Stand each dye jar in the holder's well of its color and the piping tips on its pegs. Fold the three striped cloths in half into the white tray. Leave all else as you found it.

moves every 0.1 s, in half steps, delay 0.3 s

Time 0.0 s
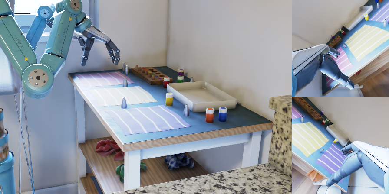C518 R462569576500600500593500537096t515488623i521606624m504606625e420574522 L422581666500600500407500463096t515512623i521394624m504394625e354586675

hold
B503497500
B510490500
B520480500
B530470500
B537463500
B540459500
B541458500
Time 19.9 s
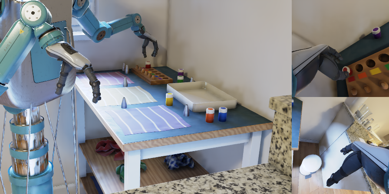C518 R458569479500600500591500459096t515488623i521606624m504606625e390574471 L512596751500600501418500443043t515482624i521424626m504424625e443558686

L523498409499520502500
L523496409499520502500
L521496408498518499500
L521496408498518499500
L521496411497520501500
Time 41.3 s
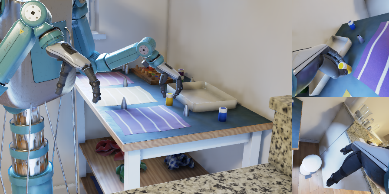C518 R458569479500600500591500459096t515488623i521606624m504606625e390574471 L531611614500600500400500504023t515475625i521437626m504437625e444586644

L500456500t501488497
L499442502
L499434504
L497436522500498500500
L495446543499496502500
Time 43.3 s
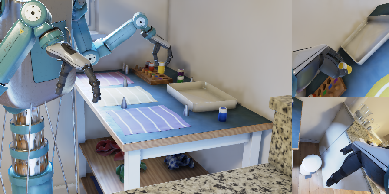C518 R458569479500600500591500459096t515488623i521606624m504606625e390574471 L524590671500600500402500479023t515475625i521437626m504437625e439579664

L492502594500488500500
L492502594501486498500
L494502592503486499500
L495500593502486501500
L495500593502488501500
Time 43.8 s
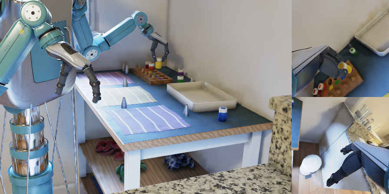C518 R458569479500600500591500459096t515488623i521606624m504606625e390574471 L522590698500600499406499466023t515475625i521437626m504437625e438574672

L494502592501488498500
L494504592501486498500
L495512583503488499500
L496520567502490501500
L498532539
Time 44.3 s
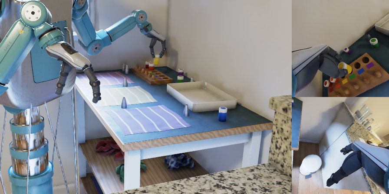C518 R458569479500600500591500459096t515488623i521606624m504606625e390574471 L520591723500600499410500455023t515475625i521437626m504437625e442567679

L499538519
L499540504
L500538500
L500530500
L500520500
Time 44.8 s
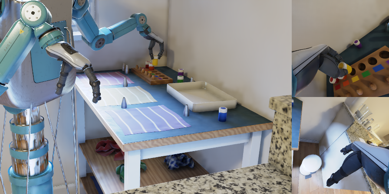C518 R458569479500600500591500459096t515488623i521606624m504606625e390574471 L519598735499600499413499450023t515475625i521437626m504437625e444565680

L498510499
L498504499501498498500
L500500500
L500498500500500500500
hold
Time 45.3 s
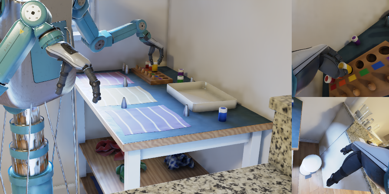C518 R458569479500600500591500459096t515488623i521606624m504606625e390574471 L519604735500600500413499450023t515475625i521437626m504437625e444566679

hold
hold
L500502500501500498500
L500506500504500498500
L499510502504500498500
L500510500504500498500
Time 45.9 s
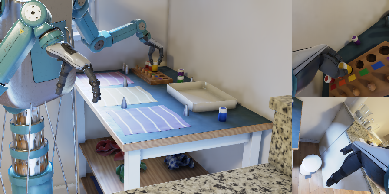C518 R458569479500600500591500459096t515488623i521606624m504606625e390574471 L519604735500600500413500450023t515475625i521437626m504437625e444566679

L500512500
L500512500
L500512500
L500512500
L500510500
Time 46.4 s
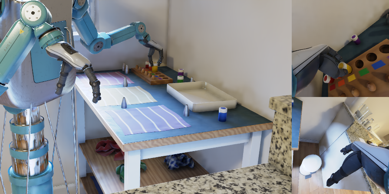C518 R458569479500600500591500459096t515488623i521606624m504606625e390574471 L519606736502600503414503450023t515475625i521437626m504437625e443568677

L500508500
hold
L500502500
hold
hold
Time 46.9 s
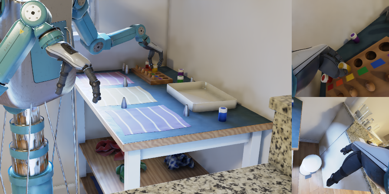C518 R458569479500600500591500459096t515488623i521606624m504606625e390574471 L519609736502600503414503450023t515475625i521437626m504437625e443568677

Lt501494499i500504499m500502500
Lt501500500i500500501m500501500
Lt500501500i500499500m500499500
Lt500502500i500499500m500498500
Lt500502500i500498499m500497500
Lt500503500i500497500m500497500
Lt500507500i500489500m500492500
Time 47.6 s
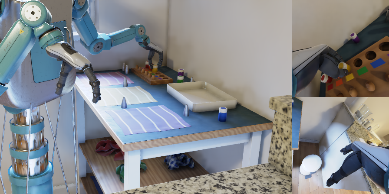C518 R458569479500600500591500459096t515488623i521606624m504606625e390574471 L519609736502600503414503450026t515476625i521436626m504436625e443568677

Li500489500m500490500
Lt500503500i500492499
hold
hold
hold
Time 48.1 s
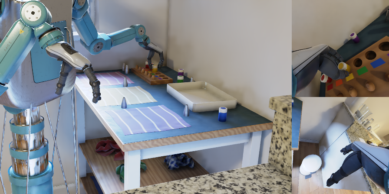C518 R458569479500600500591500459096t515488623i521606624m504606625e390574471 L519609736502600503414503450043t515483625i521425626m504426626e443568677

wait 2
L500494500
L500486500
L501474498
L502464497
L509454487
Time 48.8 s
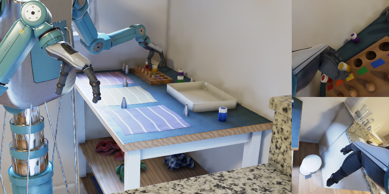C518 R458569479500600500591500459096t515488623i521606624m504606625e390574471 L519608736502600503413503450044t515483625i521423625m504424626e443568677

L517452471499498502500t500501500m500499500
L531468451497496501500
L542486434497496501500i500499500
L545498426499496502500
L546498425499494502500m500499500
